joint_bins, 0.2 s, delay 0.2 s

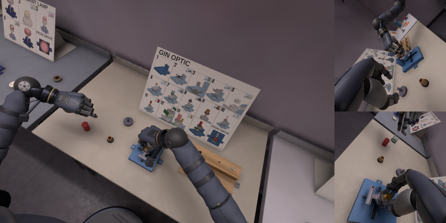R joints 54 20 -69 98 66 -65 -15, 453 66 975, 0 -1 -100, 12 99 -1, 10, tips 15 33 124, 24 57 125, 6 57 125, -10 43 56, -22 42 51. L joints -8 35 29 112 97 -87 -76, 408 325 1032, 38 -31 -87, -21 89 -41, 22, tips 15 -21 124, 15 -73 125, 7 -43 74, -10 -40 66, -22 -39 59. Torso joints 803. Camera 216 -89 1647, 53 22 -82, 53 -84 12

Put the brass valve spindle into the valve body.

115 114 129 140 67 87 210 0 128 128 128 128 128 128 128 128 128 128 128 128 128 128 128 128 128 128 128 128 128 128 58 128 128 128 128 128 128 128 128 128 128 128 128 128 128 128 128
